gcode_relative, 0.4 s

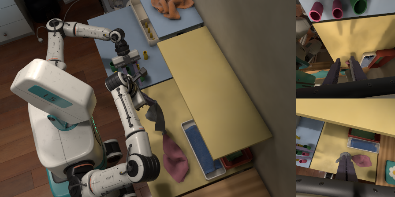R 390 -10 359, 40 3 -91, 8 -100 0, 2. L 381 209 152, 3 -71 -71, 100 5 0, 36. Base. Camera 267 -600 1515, 9 46 -88, 93 -35 -9

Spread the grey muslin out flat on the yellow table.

T1 G91 G1 X1.1 Y7.8 Z-2.5 A-0.3 B1.0 C6.0 S0.3
